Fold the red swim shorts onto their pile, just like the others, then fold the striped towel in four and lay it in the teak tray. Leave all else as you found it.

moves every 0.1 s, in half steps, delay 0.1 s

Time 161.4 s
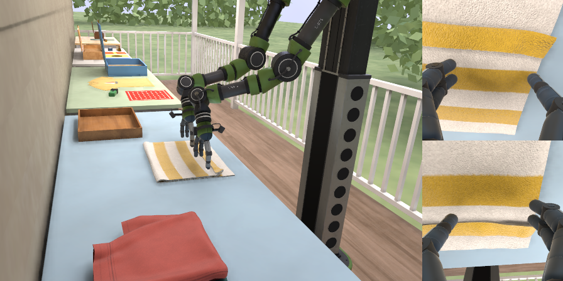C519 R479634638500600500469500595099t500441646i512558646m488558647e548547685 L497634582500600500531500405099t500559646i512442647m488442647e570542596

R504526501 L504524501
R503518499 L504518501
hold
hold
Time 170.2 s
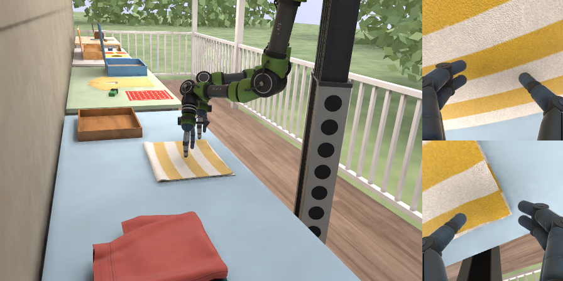C519 R493630655500600500509500600069t500456646i512541646m488542647e578554675 L480630601500600500491500400070t500545646i512458647m488458647e551553573

R525496430500478500500t500505500i500495500m500495500 L451494494500478500500t500496500i500503500m500503500
R527496428500478500500t500505500i500496500m500495500 L449494495500478500500t500485497i500512498m500512498
R527498428498478500500t500504499 L447496495500478500500t500497499i500502499m500502499
R527498428498478500500t500512498i500492499m500491499 L447498495500478500500t500485496i500512498m500512498
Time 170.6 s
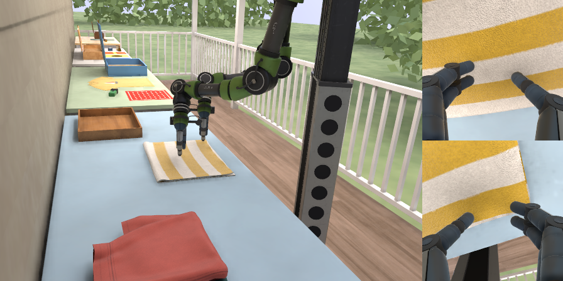C519 R496630644500600501498499600050t500465646i512532646m488533647e579554675 L472630600500600500502500400048t500533645i512468646m488468646e544552576

R527500426498480500500t500504499i500497499m500497499 L447500495500478500500t500503501i500498501m500498501
R527502426500480500500t500499500i500501500m500501500 L447502495500480502500
R526504426500482500500 L447502493500482502500
R527506428500482500500t500497501 L449506495500482500500
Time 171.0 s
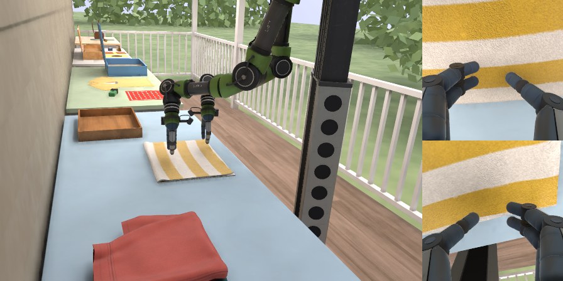C519 R500630633500600501486499599039t500472645i512528646m488528646e578554675 L463630599500600500514500401039t500529645i512472646m488472646e535549579

R527510428498480500500 L449508495500482500500
R526516434498482500500 L453514494500482500500
R522522441498482498500 L457522496500484500500
R516528455 L469528496500488500500
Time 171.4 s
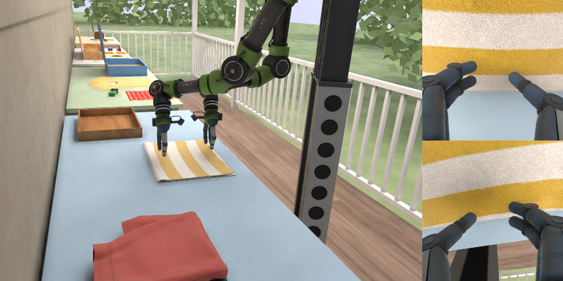C519 R504631622500600501476499597044t500468646i512530646m488530646e575554674 L455631598500600500524500403044t500531645i512470647m488470647e525544582

R512532468 L480532499
R508530483 L490528499
R505524491 L496522499500498502500
hold
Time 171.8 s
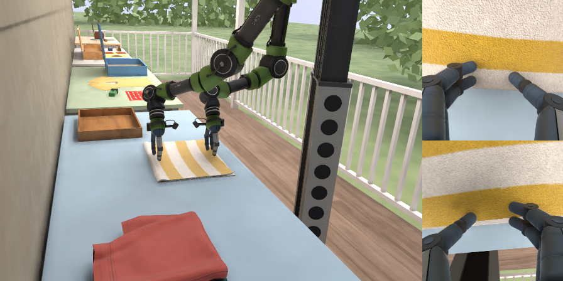C519 R506636616501600500471500596045t500468646i512530646m488530646e572554673 L451636598501600500529500404044t500531645i512470647m488470647e515539585

R502506498500498502500
L502500500
R502500500
R502500500500500500500
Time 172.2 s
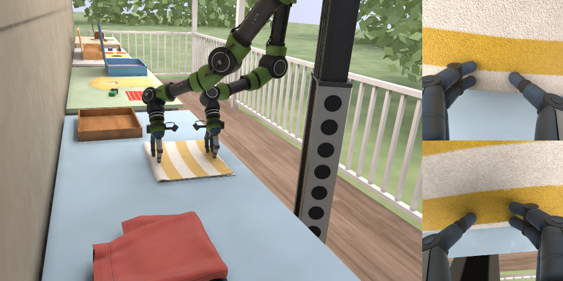C519 R506638615500600500470500595044t500469646i512530646m488530646e572554672 L450638598500600500530500404044t500531645i512470647m488470647e514538586

hold
R498500500 L502500500
R492500497 L502502500
R489502495 L502504500
L502506500
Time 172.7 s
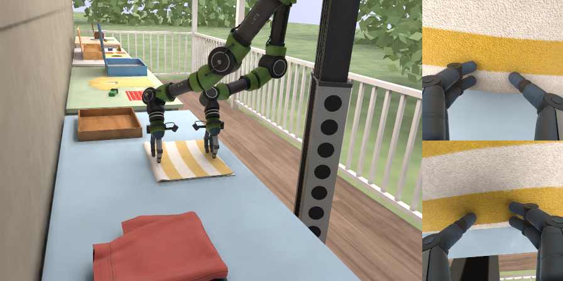C519 R505638615500600500470500596044t500469646i512530646m488530646e571554672 L450639598500600500529500404044t500531645i512470647m488470647e514538586

R498504498 L502508500
L502508500
Li500499500
R500502500 L502504500
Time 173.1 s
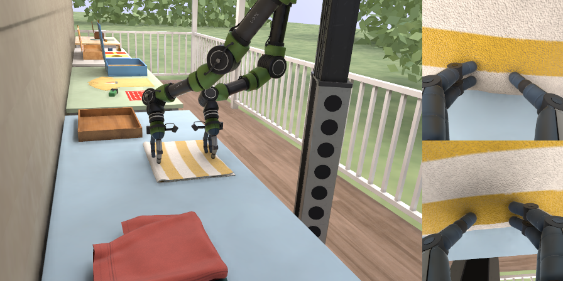C519 R504639615500600500471500596044t500469646i512530646m488530646e570554671 L450639598500600500529501404044t500532645i512470646m488470646e513537586

R500504500 L502502500
hold
Ri500501501 Li500498501
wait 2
Rt500505500i500495500m500495500 Lt500495500i500504500m500504500
Li500505500
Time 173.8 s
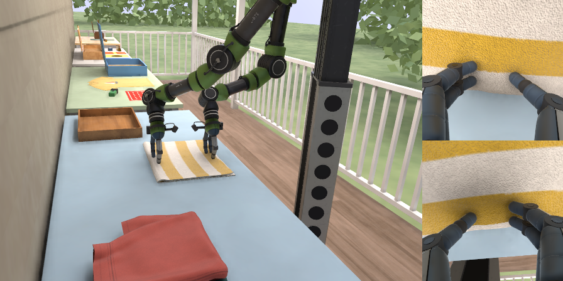C519 R504639615500600500471500596044t500469646i512530647m488530646e570554671 L450639598500600500529500404044t500532645i512471646m488470646e512537586

R500504500t500505500i500495500 L502504498m500504500
Rt500505500i500495500m500495500 L504504497t500495500i500505500m500504500
R502504500t500505500i500495500 L504504497t500495500i500505500m500504500
Rt500505500i500495500m500495500 Li500505500m500504500
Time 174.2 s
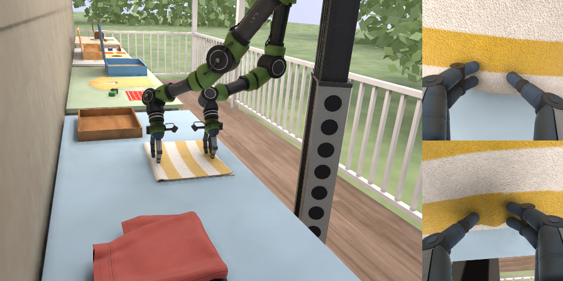C519 R504639615500600500471500596034t500474646i512525647m488525646e570554671 L450639598500600501529501404035t500527645i512475647m488474646e512537587

Rt500505500i500495500m500495500 Lt500495500i500505500m500504500
Rt500505500i500495500 Lt500495500i500505500m500504500
Rt500506500i500495500m500495500 Lt500495500i500505500m500504500
Rt500506500i500494500 Lt500495500i500505500m500504501
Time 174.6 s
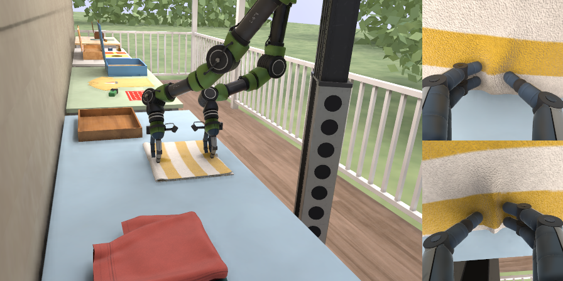C519 R504639614500600500471500596026t500478646i512521647m488521646e570554671 L450639598500600501529501404029t500524646i512478647m488477646e512537587

Rt500506500i500494500m500495500 Lt500495500i500506500m500504501
Rt500506500i500494500m500495500 Lt500494500i500506500m500505500
R502506500t500506499i500494499m500495500 Lt500500499i500506500m500506500
Rt500506499i500494499m500495500 Li500507499m500507499
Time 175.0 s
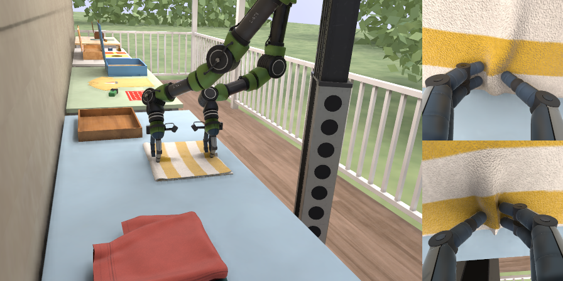C519 R504639614500600500471500596015t500484646i512516647m488516647e570554671 L450639598500600501529501404022t500519646i512481647m488480647e512537587

R502504502t500502499i500494499m500495500 Lt500501500i500507499
Ri500494500m500494500 L506504497i500507499m500507499
Ri500494500 Lt500501500i500507499
R504506499i500493499m500493499 Lt500501500i500507499m500506500
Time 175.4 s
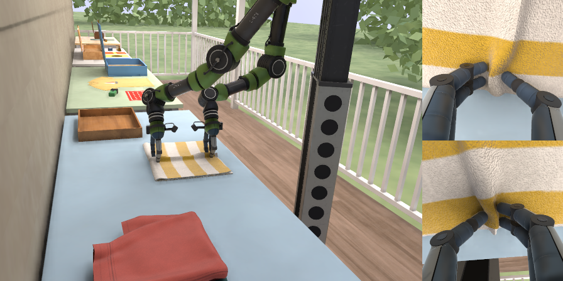C519 R504639615500600500471500596012t500484646i512513648m488514647e570554671 L450639598500600501529501404018t500521645i512486647m488485647e512537587

Rt500501500i500492499m500493499 Li500507499m500505500
R504504499t500507497i500493497m500494497 Lm500506500
Rt500521491i500483492m500484493 L505506495i500507499m500506499
Rt500532482i500474486m500475487 Lm500507499
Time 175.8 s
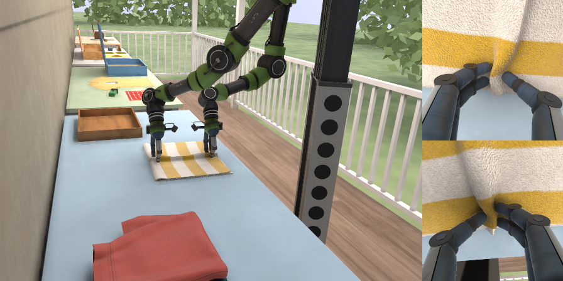C519 R504639615500600500471500596009t500484646i512511647m488511647e570554671 L450639598500600501529501404015t500522645i512490647m488489647e512537587

Rt500534479i500472484m500474486 Li500507499m500507499
Li500507499
R502504500i500474485 Li500502499m500506499
Rt500530481 Lt500501500m500507499
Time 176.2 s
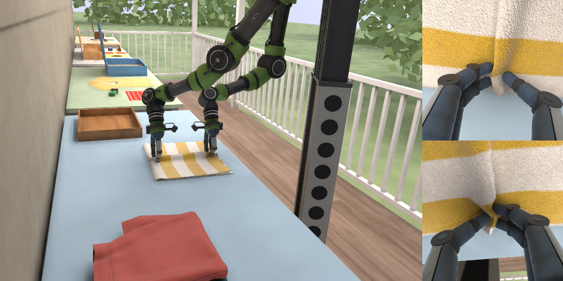C519 R504639615500600500471500596002t500489644i512508646m488508646e570554671 L450639598500600501529501404012t500522645i512492648m488493647e512537587

Lt500488496i500512495m500511495
R502504500 L506504497t500475489i500522489m500520489
Lt500466482i500529484m500526483
R502506500 L504504497i500525485
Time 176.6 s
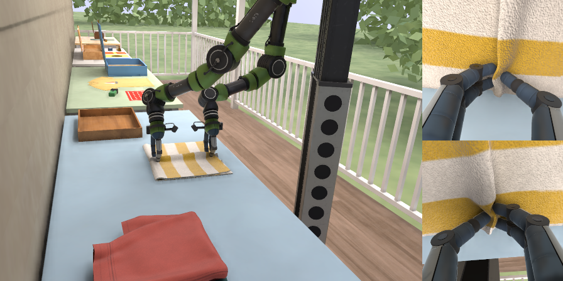C519 R504639615500600500471500596002t500489644i512508646m488508646e570554671 L450639598500600500530500404004t500519644i512498645m488498645e512537587

L504504497m500522486
R504504499 Lt500470484m500521487
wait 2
L504506497
hold
L504504497
R502506500
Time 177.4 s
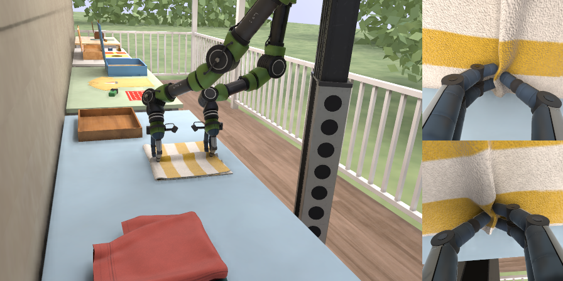C519 R504639615500600500471500596002t500489644i512508646m488508646e570554671 L450639598500600500530500404002t500518643i512498645m488500644e512537587

hold
R502504500
hold
hold
L504506499
hold
hold
L504504497
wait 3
R504502499 L504500497
R504498499 L504496497
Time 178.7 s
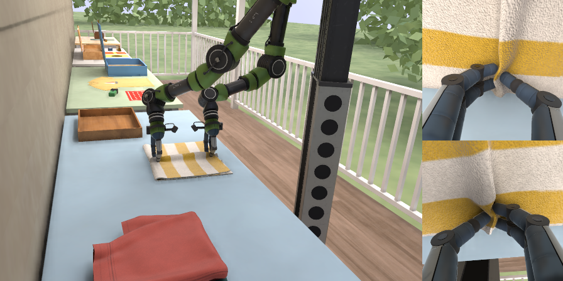C519 R504639615500600500471500596002t500489644i512508646m488508646e569554671 L450639598500600500530500404002t500518643i512498645m488500644e512537587

R502492500502500500500 L504490497
R502484500502500502500 L502484500502500502500
R502476500504500501500 L502476500504500501500
R504468499506500503500 L502468500508500503500
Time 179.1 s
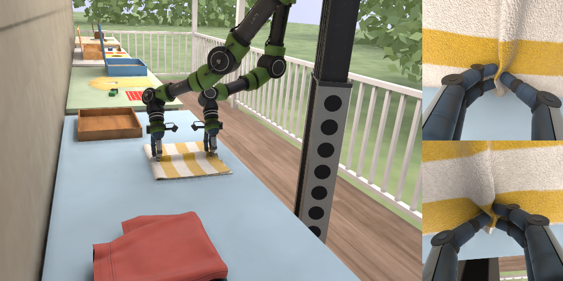C519 R504638615500600501471499596002t500489644i512508646m488508645e570554672 L450638598500600501530501405002t500518643i512499645m488500644e515539585

R502462500508500503500 L502460500510500503500
R502456500512500502500 L502454500513500504500
R500448500515500504500 L500448498515500504500
R500444500517500506500 L500444498517500506500
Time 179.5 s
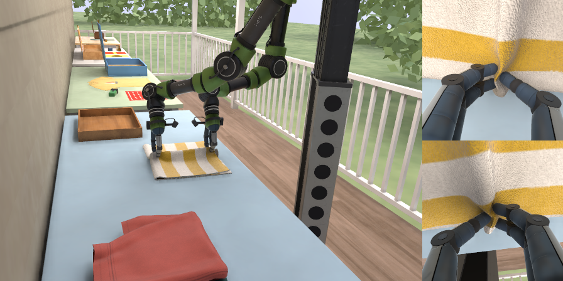C519 R504632615498600506471494595002t500489644i512508646m488508645e571554672 L450632598498600506530507405001t500518643i512499645m488500644e522543581

R500440500519500508500 L498440498519500506500
R498442502521498507500 L500440498521498507500
R497442504523496507500 L499442496523496509500
R495446507525494509500 L499444496525494509500
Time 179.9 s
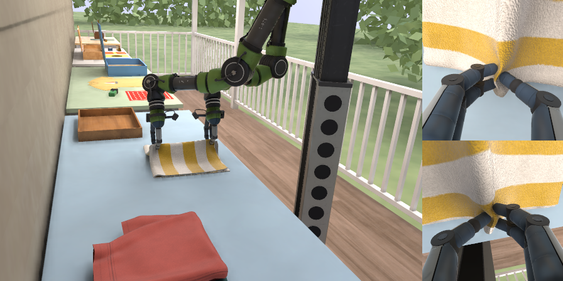C519 R504624615495599515471484594002t500489643i512508646m488508645e572554672 L450624598495599515530516406001t500518643i512499645m488500644e526546578

R495446509527492508500 L499446494528494510500
R493448509530492510500 L499448492528492510500
R491448511530490510500 L499448490530490510500
R490448513530488510500 L497448490530488510500
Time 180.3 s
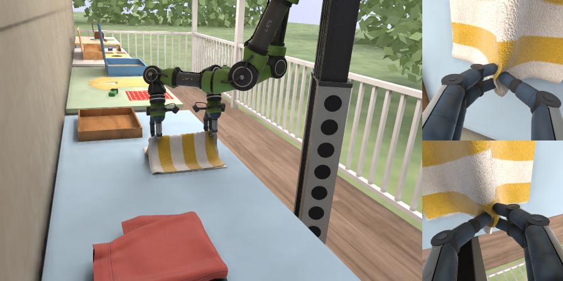C519 R502615616490595528468470590001t500490643i512508646m488508646e570554670 L449615598490595529532530410001t500517643i512498645m488500644e532549574

R488446516530486510500 L497448490530486510500
R485446520528484512500 L495446493528484512500
R481446525526482513500 L493446493526482513500
R475448527526480513500 L491446493524482513500
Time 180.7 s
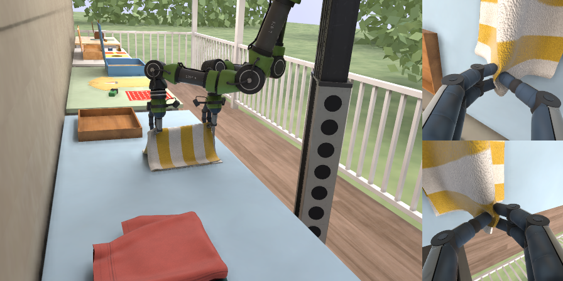C519 R499606619480588543464453580001t500490643i512508646m488508646e568553667 L448606596481588543536548420001t500517643i512498645m488500644e538551570

R472450532524480511500 L489450495522480513500
R466452535522478511500 L487452496522478511500
R463456539520476512500t500528483 L486454498520476512500
R457456542520474512500 L484456498520474512500
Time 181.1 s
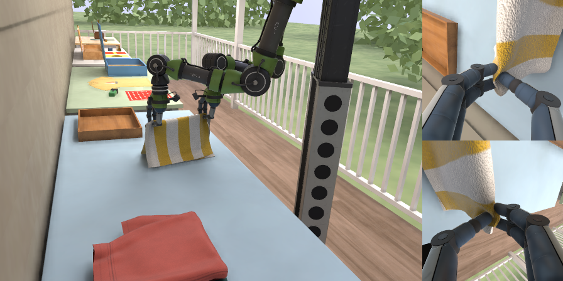C519 R495599624471582550460442571001t500490643i512509646m488508646e567553667 L446599596471581550540558429001t500517643i512498645m488500644e541551569

R452458547518474512500 L482458502518474512500
R446460550516472512500 L478458505516472512500
R440462552513472510500 L473460510513472510500
R437464555511472511500 L469464512511472511500
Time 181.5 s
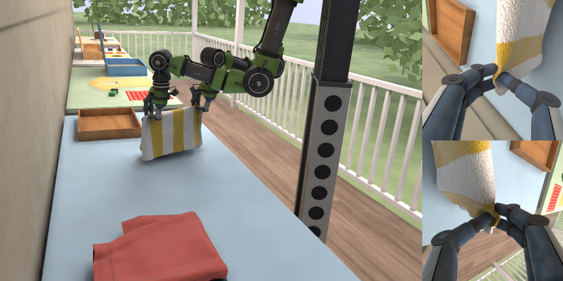C519 R487592631459575552454433559000t500491642i512509646m488508646e567553667 L443592596459574553546567442000t500517643i512499645m488500644e543552568

R431466558510472511500 L466466519509472509500
R427468558509474509500 L464468521507474509500
R427472560507474509500 L463470525507474507500
R425474558507474507500 L463474527505476507500
